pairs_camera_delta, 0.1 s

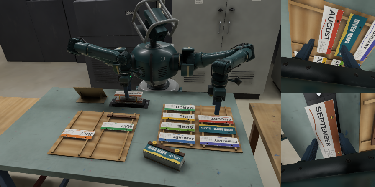R -70 -5 1237, 8 86 51, -19 51 -84, 55. L 358 66 1029, 6 86 51, -17 51 -84, 70. Base. Camera 696, -7 -86 -51

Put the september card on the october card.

R: position x=+0 y=+5 z=+3 grip=-6 | L: position x=+0 y=+0 z=+0 | base forward=+0 left=+0 turn_left=+0.0
